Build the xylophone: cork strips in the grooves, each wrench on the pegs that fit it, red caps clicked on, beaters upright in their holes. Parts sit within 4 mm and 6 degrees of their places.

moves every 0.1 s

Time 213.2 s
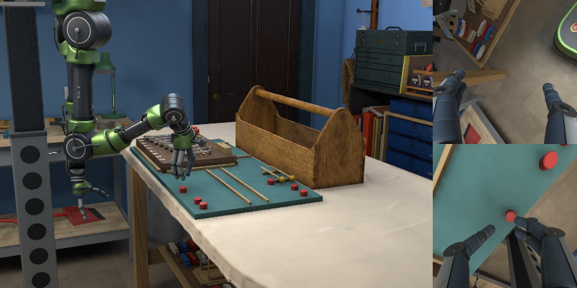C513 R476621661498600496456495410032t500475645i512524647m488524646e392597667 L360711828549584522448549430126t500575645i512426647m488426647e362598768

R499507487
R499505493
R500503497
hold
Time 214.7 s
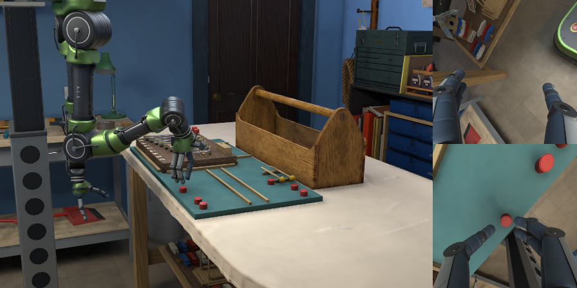C513 R476622659498600495456495411032t500475645i512524647m488524646e392597667 L360711828549584522448549430126t500575645i512426647m488426647e362598768

hold
R499509499
R499517499
R499521499
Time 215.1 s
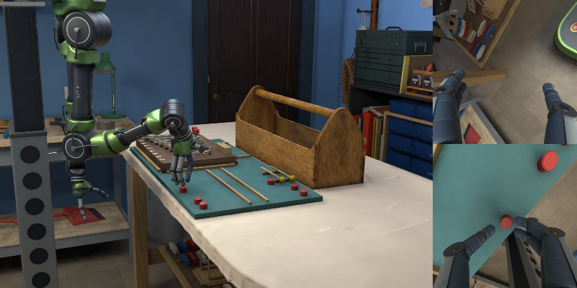C513 R476625659498600495456495410032t500475645i512524647m488524646e392597667 L360711828549584522448549430126t500575645i512426647m488426647e362598768

R499519500t500504500i500496500m500496500
R499514500t500505500i500495500
R499510500t500505500i500495500m500496500
Rt500505500i500495500m500496500
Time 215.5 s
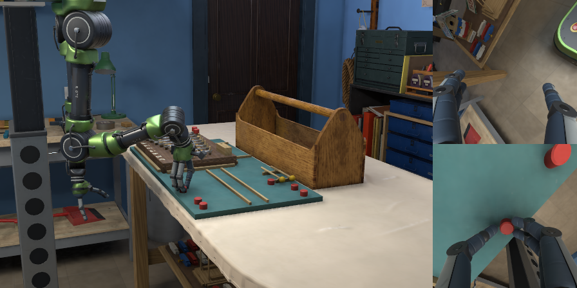C513 R476630659498600495456495410023t500480645i512519647m488520646e390597668 L360711828549584522448549430126t500575645i512426647m488426647e362598768

Rt500505500i500495500m500496500
R500501499t500505500i500495500m500496500
R500499500t500499500i500498500m500495500
R500492505t500504498i500497498m500497499
R500484513t500509496i500493497m500494498
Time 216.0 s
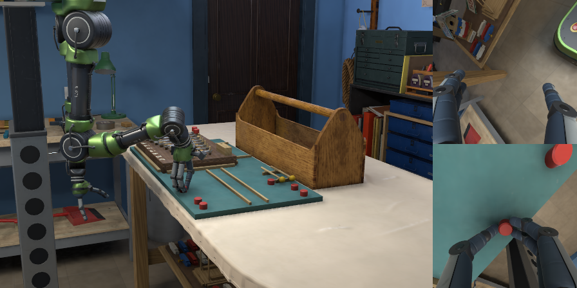C513 R476630659498600495456495411018t500481646i512516647m488517647e390597668 L360711828549584522448549430126t500575645i512426647m488426647e362598768

R501478529500499500500t500514494i500491496m500492496
R502476546t500513495m500492497
R503477560500498500500i500491497
R504480569501497500500m500491497
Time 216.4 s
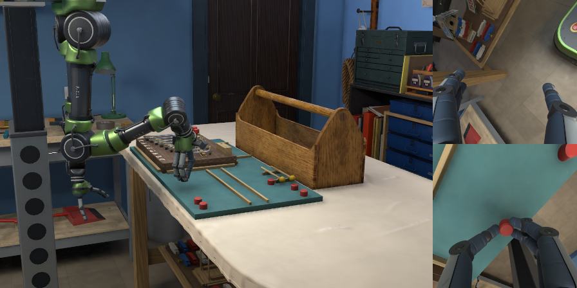C513 R477623671498600494457494410015t500484644i512516646m488517646e390597665 L360711828549584522448549430126t500575645i512426647m488426647e362598768

R504482573501497500500t500511496
R503485575501497500500
R503487575501497500500
R503488575501496500500
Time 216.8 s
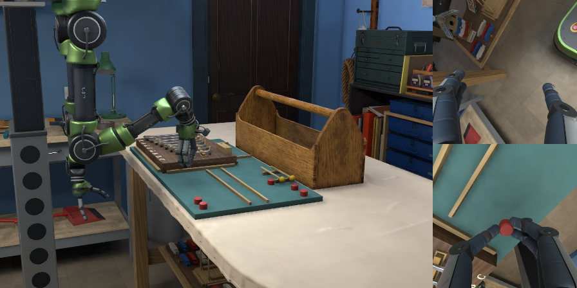C513 R478618694498600494460494409015t500484644i512516646m488517646e396597663 L360711828549584522448549430126t500575645i512426647m488426647e362598768

R503489576
R503490576501497500500
R503490576501497500500
R504491576501497500500
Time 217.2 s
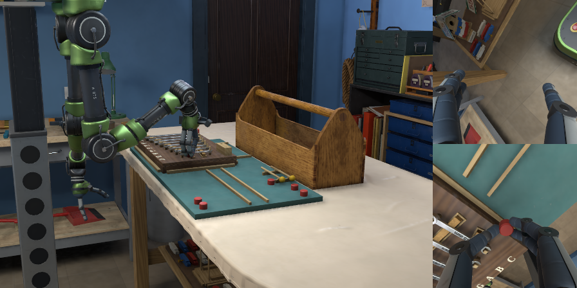C513 R480615718498600494463494407015t500484644i512516646m488517646e408597667 L360711828549584522448549430126t500575645i512426647m488426647e362598768

R504491576501496500500
R503492575
R503492575501497500500
R503492575501497500500
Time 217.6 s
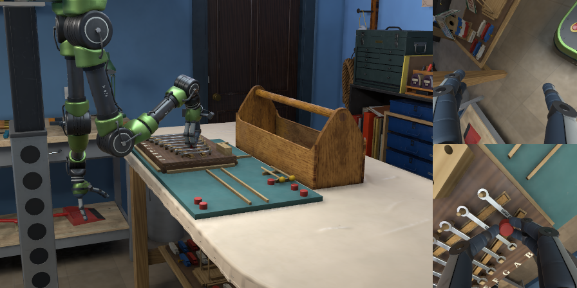C513 R481613742498600494466494406015t500484644i512516646m488517646e419595678 L360711828549584522448549430126t500575645i512426647m488426647e362598768

R503493575501497499500
R503493575501496499500
R503494575
R503494575501497500500
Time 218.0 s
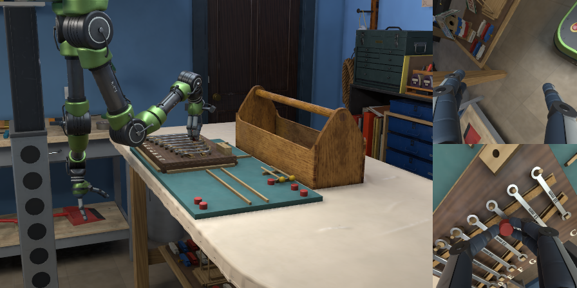C513 R482611766498600494470494405015t500484644i512516646m488517646e427590693 L360711828549584522448549430126t500575645i512426647m488426647e362598768

R504495574501497500500
R503496572501497500500
R503497563501497500500
R502498553
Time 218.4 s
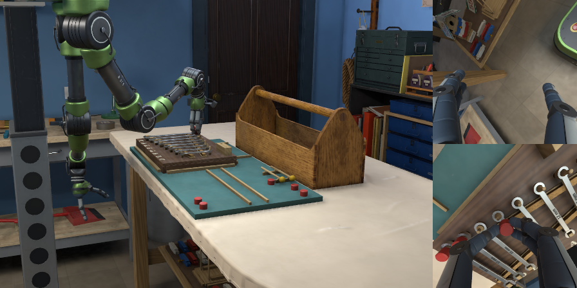C513 R484610789498600494473493404015t500484644i512516646m488517646e433581709 L360711828549584522448549430126t500575645i512426647m488426647e362598768

R502499538502498499500
R501500526
R501501515
R500501508501499500500
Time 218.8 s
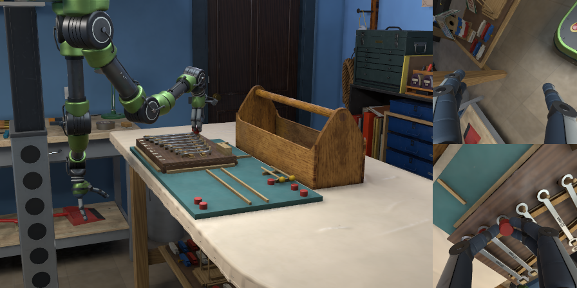C513 R484610800499600495474494404015t500484644i512516646m488517646e435575716 L360711828549584522448549430126t500575645i512426647m488426647e362598768

R500501504
hold
hold
hold
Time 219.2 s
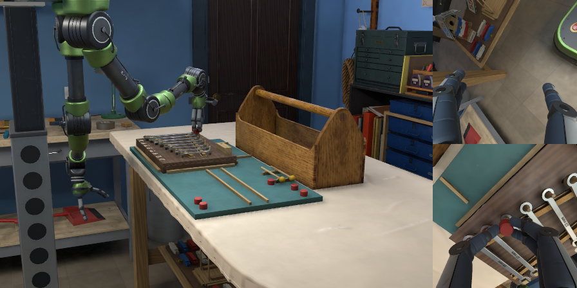C513 R484610802499600495475495403015t500484644i512516646m488517646e436574716 L360711828549584522448549430126t500575645i512426647m488426647e362598768

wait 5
R499499497
hold
hold
hold
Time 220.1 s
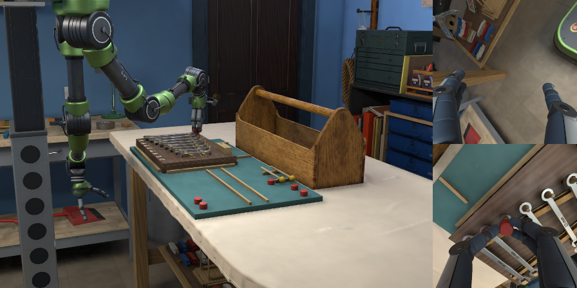C513 R484610801499600495475495403015t500484644i512516646m488517646e436575716 L360711828549584522448549430126t500575645i512426647m488426647e362598768

hold
R499500498
R499501497
R499502497t500510497m500490496
R499503497
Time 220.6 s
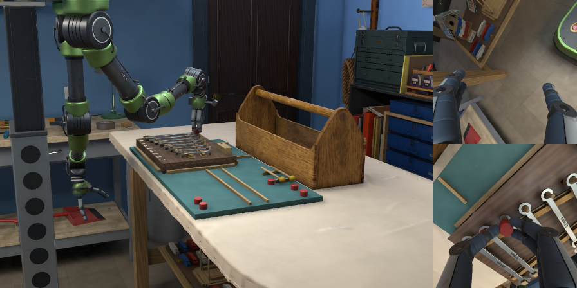C513 R484611801499600495475495403015t500484644i512516646m488517646e435575716 L360711828549584522448549430126t500575645i512426647m488426647e362598768

R500505498
R500506498t500508497i500494498m500493497
R500506498t500503499i500498499m500498499
R499505498t500499500i500501500m500501500
